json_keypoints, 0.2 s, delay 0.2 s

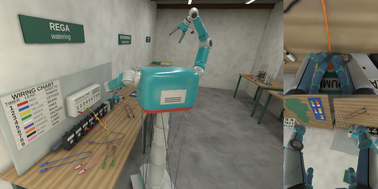R 287 -184 817, 57 28 -77, -26 95 15, 126, tips 0 -73 123, 72 0 123, 0 72 123, -72 0 123. L 564 346 67, 9 16 -98, -95 -27 -14, 6, tips 0 4 120, 9 0 121, 0 -15 123, -12 0 123. Base. Camera -937 464 777, 89 -26 -36, -26 -96 5
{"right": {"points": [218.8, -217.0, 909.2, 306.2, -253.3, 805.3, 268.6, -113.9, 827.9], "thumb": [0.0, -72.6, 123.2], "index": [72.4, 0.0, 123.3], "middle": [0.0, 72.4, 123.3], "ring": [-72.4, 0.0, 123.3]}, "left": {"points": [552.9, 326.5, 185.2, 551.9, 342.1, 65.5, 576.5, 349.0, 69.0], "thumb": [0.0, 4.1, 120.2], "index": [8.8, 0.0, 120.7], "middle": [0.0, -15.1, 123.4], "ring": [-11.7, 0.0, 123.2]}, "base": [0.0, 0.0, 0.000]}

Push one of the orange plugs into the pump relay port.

{"right": {"points": [218.5, -217.0, 909.2, 305.9, -253.3, 805.4, 268.3, -113.9, 827.9]}, "left": {"points": [552.2, 326.1, 184.5, 535.4, 337.0, 62.7, 590.9, 352.9, 70.4], "thumb": [0.0, 28.9, 123.0], "index": [30.6, 0.0, 123.6], "middle": [0.0, -31.1, 123.3], "ring": [-31.0, 0.0, 123.1]}}
